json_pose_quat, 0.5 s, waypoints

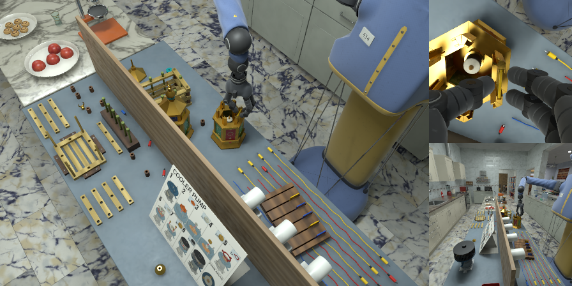R 578 -227 1017, -4 7 -100, -56 83 8, 13, tips 0 -19 177, 15 17 178, -15 18 178. Base. Camera 1185 537 2202, -30 -47 -83, -85 53 0
{"arm": {"position": [0.578, -0.227, 1.017], "rotation": [0.010, 0.291, -0.956, -0.040], "gripper": 0.013, "thumb": [0.000, -0.019, 0.177], "index": [0.015, 0.017, 0.178], "middle": [-0.015, 0.018, 0.178]}, "base": [0.000, 0.000, 0.000]}

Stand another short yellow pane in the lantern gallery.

{"arm": {"position": [0.577, -0.207, 1.042], "rotation": [0.009, 0.278, -0.960, -0.040], "gripper": 0.018, "thumb": [0.000, -0.021, 0.176], "index": [0.015, 0.019, 0.178], "middle": [-0.015, 0.020, 0.178]}}
